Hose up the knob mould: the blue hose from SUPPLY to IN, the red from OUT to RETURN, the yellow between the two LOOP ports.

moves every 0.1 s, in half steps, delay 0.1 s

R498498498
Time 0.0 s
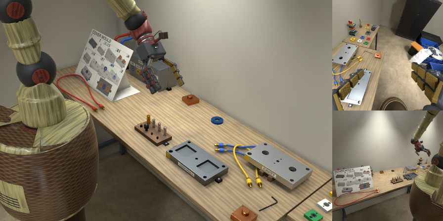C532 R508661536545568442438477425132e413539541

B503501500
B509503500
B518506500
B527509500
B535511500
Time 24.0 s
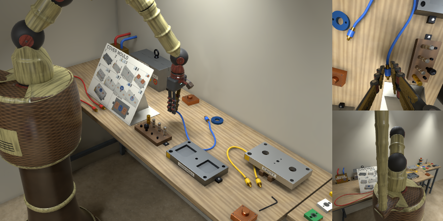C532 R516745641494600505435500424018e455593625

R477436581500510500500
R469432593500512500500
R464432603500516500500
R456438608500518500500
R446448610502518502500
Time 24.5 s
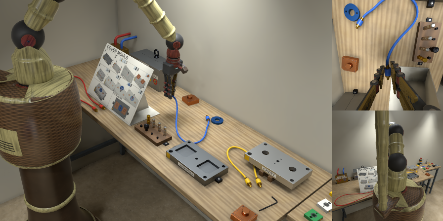C532 R510732661496600505428500431018e447584635

R436458612502518502500
R426470613502518502500
R420480611502518500500
R418484609502518500500
R416486609502518502500
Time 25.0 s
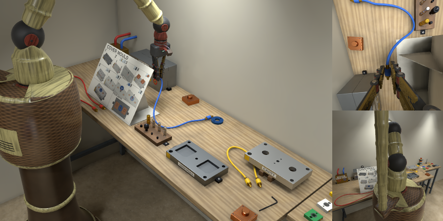C532 R495723689496600505418500443018e435576649

R418486609502520502500
R418490609500524502500
R416494607500530500500
R414496607502536500500
R414498607502542500500
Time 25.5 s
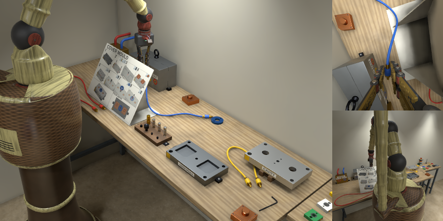C532 R474721717497600505408500461018e423575663

R414500605502548502500
R414506605502552502500
R412508603502556500500
R414510603502558500500
R414512603502558500500
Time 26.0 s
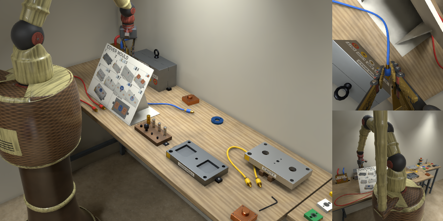C532 R452723744500600506400500502018e411578678

R418518605502560502500
R422524605502562502500
R430534601504560500500
R436540596504558500500
R445546584502552500500
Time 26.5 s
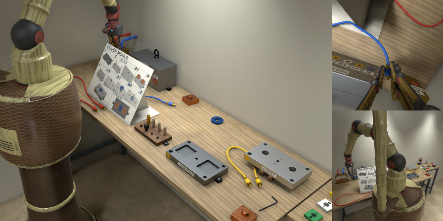C532 R433728768503600505412501547018e399589694

R457548572502544502500
R468554551502530502500
R477556537504518500500
R485554521
R488544512
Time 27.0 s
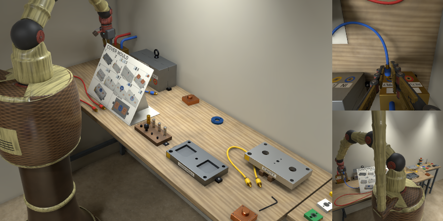C532 R421741787505600503435501576018e393607706

R496524504
R500506500
hold
hold
hold
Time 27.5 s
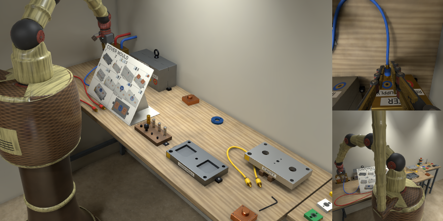C532 R419749790506600505436500577018e393612708

hold
hold
R502496496
R504496494
hold
hold
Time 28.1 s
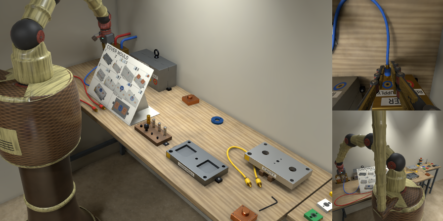C532 R419749790506600504436500577018e393612708

hold
R506496502
R512496506
R518496507
R518496505500498500500
R516496505
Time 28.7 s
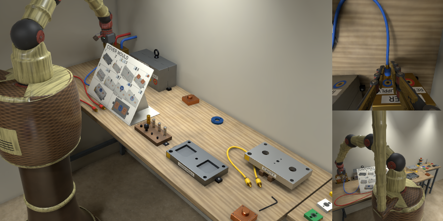C532 R421749791506600504436500577018e394614708

R510496504
R506498502
R506498502
R506498502
R506496502
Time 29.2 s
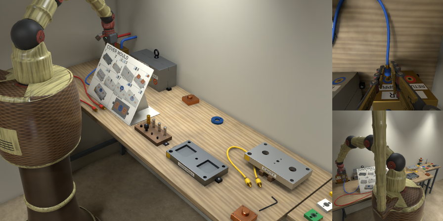C532 R424750793506600504435500576018e395616709

R506494502
R510492504
R514492507
R518490511
R521490515504500498500
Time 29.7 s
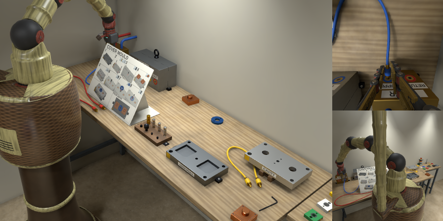C532 R425750794505600503435501576018e396618709

R525488517506500496500
R525486517508500494500
R529486521
R533484525508502494500
R537482529508502492500
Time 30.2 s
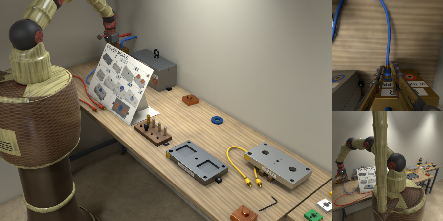C532 R426750794505600503435501576018e397620710

hold
R531482523
R518484511508500496500
R508486502506500498500
R498490494504502498500
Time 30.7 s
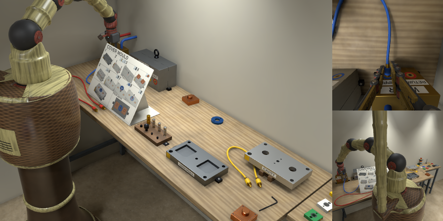C532 R427750796505600503435501576018e398622710

R492494488502502498500
R491494486
hold
hold
R498492494500500500500 B500500500
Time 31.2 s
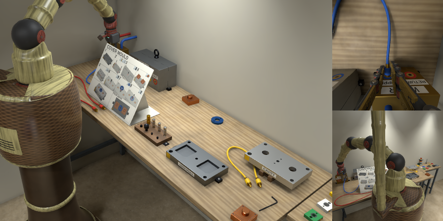C532 R427750795505600505436500576018e397618709

hold
hold
hold
R498492494500500500512
hold
hold
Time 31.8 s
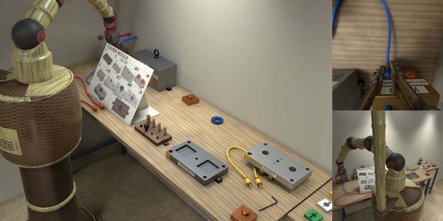C532 R427750795505600505435500576018e397618709

hold
R498494494
hold
R502498498
R498472492
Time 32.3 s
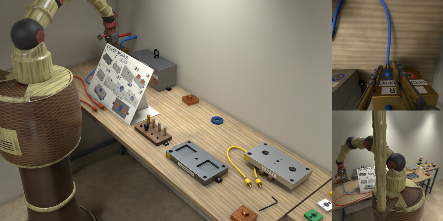C532 R426749795506600505435500576030e397618709

R495440482498502500500
R508424456500512502500
R529438423498522502500
R554470396498532502500
R568500387498538500500
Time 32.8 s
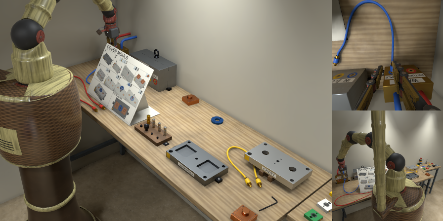C532 R428738787505600504441500581030e397604704

R574522383500540500500
R570528387500536500500
R564528398500530498500
R557530406500524498500
R549530418500520498500
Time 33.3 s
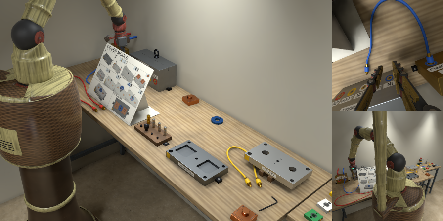C532 R445743760506600503469499595030e408596693

R543528430498514498500
R538526445498508498500
R532522457
R519514471
R507504486500500500500
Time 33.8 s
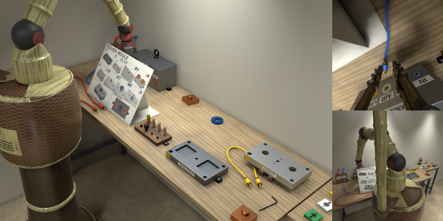C532 R456750744507600502480500598030e416598688

hold
hold
hold
hold
R500514498
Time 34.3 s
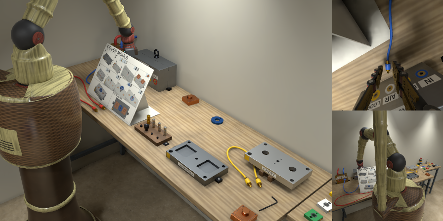C532 R457751742507600502480500598030e417598687

R500528498
R498538498500502500500
R500532500
R498528498
R498520498
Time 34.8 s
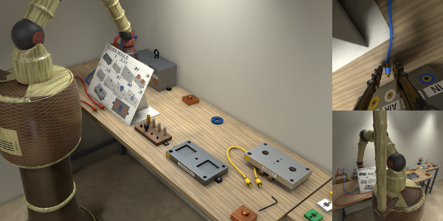C532 R457758743507600501480500598030e418604689

hold
R500500498
hold
hold
R500496498500500500470
hold
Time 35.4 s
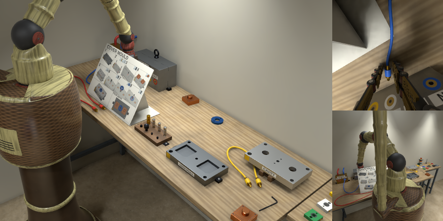C532 R457761743507600501480500598030e418606690

hold
hold
hold
R500496498
hold
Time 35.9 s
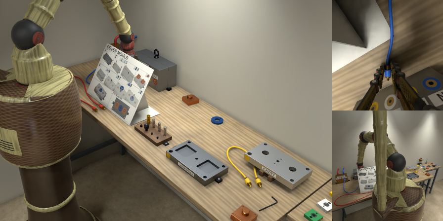C532 R457761743507600501480500598019e418606690

hold
hold
hold
R498482504500496500500
R499454514498490502500
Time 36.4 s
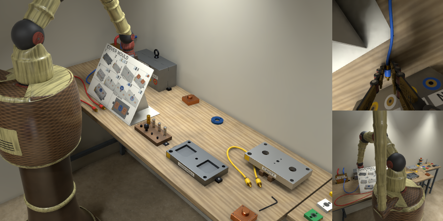C532 R457761743507600501480500598018e418606690

R493440530498474502500
R482448545498456502500
R468468547498446502500
R462472543502448500500
R459480534502458500500
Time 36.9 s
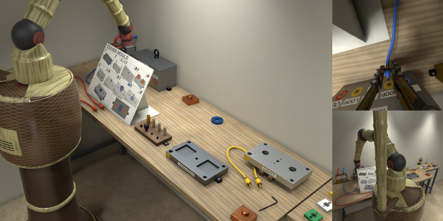C532 R453751752505600502451501587018e415601691

R461488531504472500500
R473494527502486500500
R489498514
hold
hold
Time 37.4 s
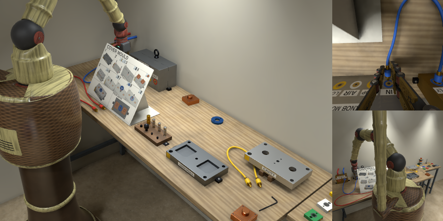C532 R446749759506600504436500577018e410600694

hold
hold
hold
R506498506500498500500
R513500514
R515500513
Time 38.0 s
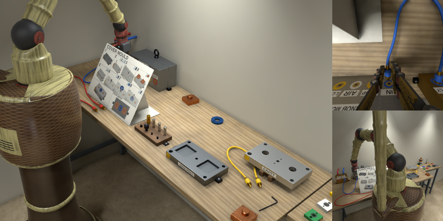C532 R446749759505600504436500577018e410601694

R512498508
R508498504
R506498502
R506498500
R506498500
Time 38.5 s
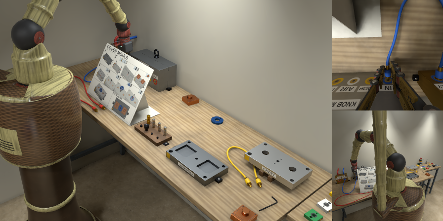C532 R449750762505600504436500577018e411603695

R508496502
R510494506
R514494507
R516492511
R519492513504500498500
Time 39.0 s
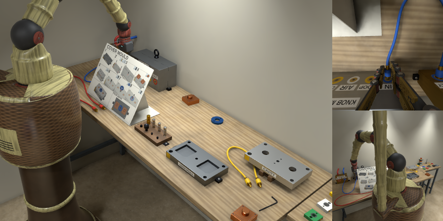C532 R450750763505600504436500577018e412605696

R523490515
R525488517506500496500
R529488521506500494500
R529486523
R531484523508500492500
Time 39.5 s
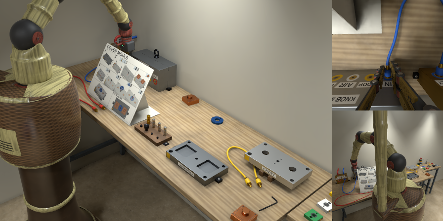C532 R451750764504600504435500576018e413606696

R533484525
R531484523
R521486515506502494500
R510490508504502496500
R502494500504502498500
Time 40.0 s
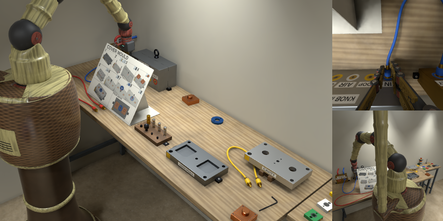C532 R451750764505600503435501576018e413607697

R496496492
R494496490
R496496490500502500500
hold
hold
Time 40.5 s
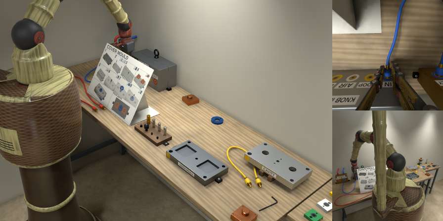C532 R451750764505600505435500576018e412604696

R498494494500500500500
hold
hold
hold
R498494494500500500512
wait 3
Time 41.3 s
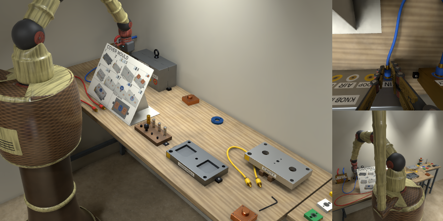C532 R451750764505600505435500576018e412604695

hold
hold
R500498500
hold
R500496498
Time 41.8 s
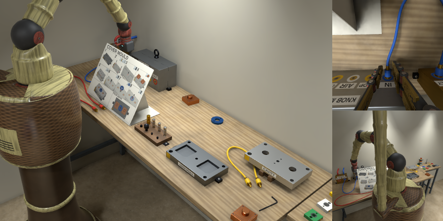C532 R451750763505600505435500576030e412604695

R496470496
R488440492500502500500
R466416497500514498500
R438410496500530498500
R408418491502548496500
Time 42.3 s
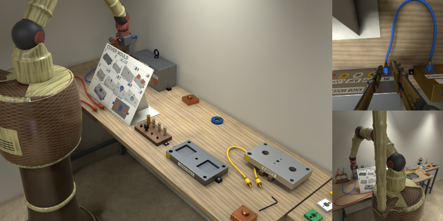C532 R446739763506600504440500580030e409597693

R389432476502560494500
R378448458502568492500
R382452448500570492500
R389462428498572496500
R399472412496572498500
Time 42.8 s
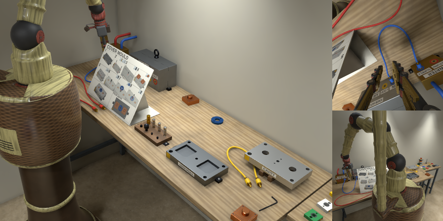C532 R418724755515599501490501600030e390578687

R414484393494570502500
R430492381492566506500
R443500370490564510500
R453506366490560512500
R469514365492554512500
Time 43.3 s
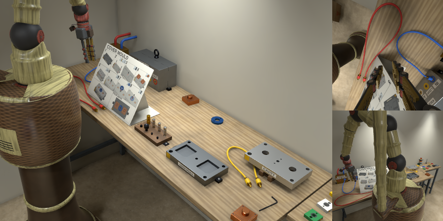C532 R399721727509599488547506588030e380568676

R487522362494550512500
R513528365494540508500
R535534371496532506500
R550542380498522504500
R558546390498516502500
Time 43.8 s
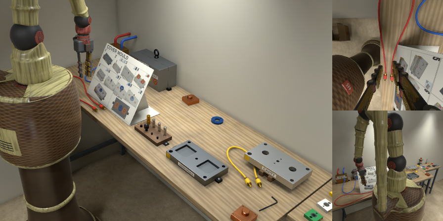C532 R400728694496599484574513566030e386564666

R556548404498510500500
R549552416500508500500
R536558435500506498500
R524562453
R515558469
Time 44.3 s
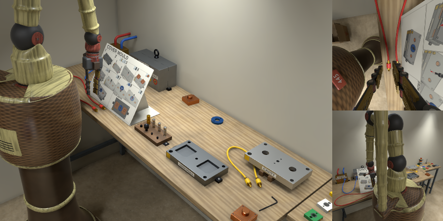C532 R412742673493599485580514559030e401571662

R509550478
R503530486
hold
R500498498
hold
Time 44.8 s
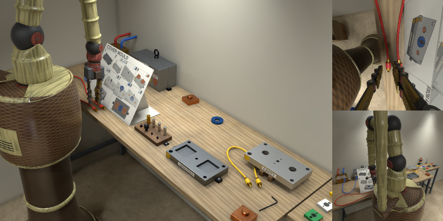C532 R414751669494599484579514559030e407580665

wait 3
R502498498
hold
hold
R500498498
hold
hold
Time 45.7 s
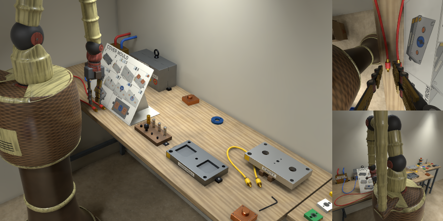C532 R414751670495599484579514559030e407580665

R496512498
R494528498502502502500
R492536498502504502500
R494532498502504502500
R494526498
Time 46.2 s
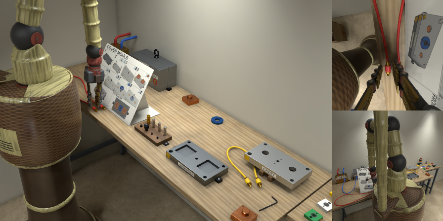C532 R413756670493599485580514558030e409584668

R496520496502502500500
R498510498
hold
hold
R498500498500500500470
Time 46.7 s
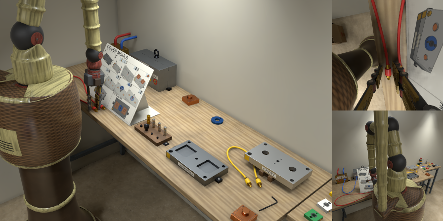C532 R412761670493599486581514557030e410588669

hold
hold
hold
hold
hold
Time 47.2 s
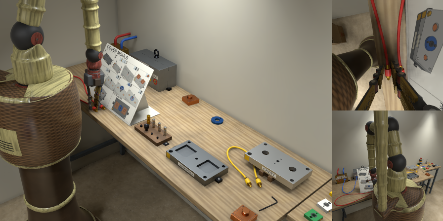C532 R412761670493599487581513557019e410588669

hold
hold
hold
hold
R500494498
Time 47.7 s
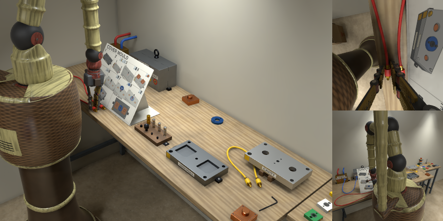C532 R412761670493599486581514557018e410588669

R504468500
R506434506
R503404516502498498500
R493388524502498498500
R485378537502496496500
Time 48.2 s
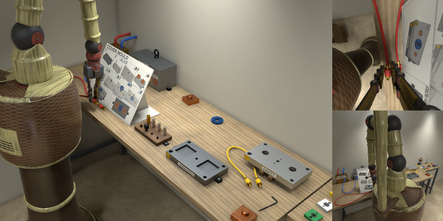C532 R413750671494599487581513557018e406579665

R482372545504496496500
R480374551504494496500
R480378559504494496500
R479384569504494496500
R479390577504494496500
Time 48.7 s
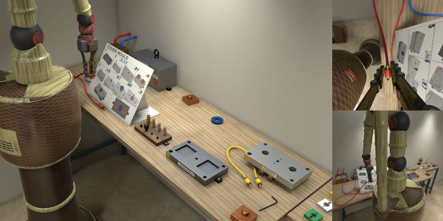C532 R408717684500600491579506561018e388556650

R479396587504494498500
R481402595504494498500
R488410603504494498500
R498420610502492498500
R512436616502492498500
